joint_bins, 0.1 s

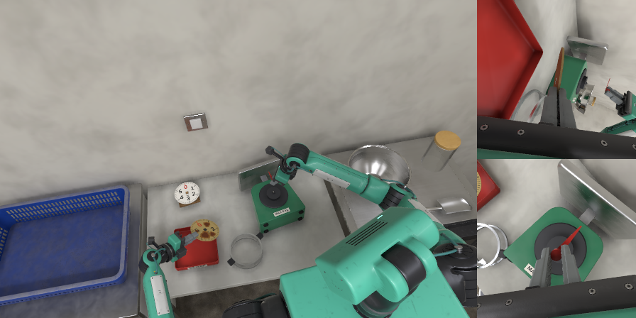R joints 52 16 -56 90 -129 83 0, 646 17 192, 23 34 -91, 83 -56 0, 15. L joints -3 36 8 90 -82 68 14, 542 380 95, 47 -77 -43, 24 -35 90, 1. Torso joints 835. Base. Camera -67 244 1318, 60 -8 -79, -23 -97 -8

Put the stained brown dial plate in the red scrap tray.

128 128 128 128 128 128 128 1 126 127 129 122 128 126 121 0 128 128 128 128
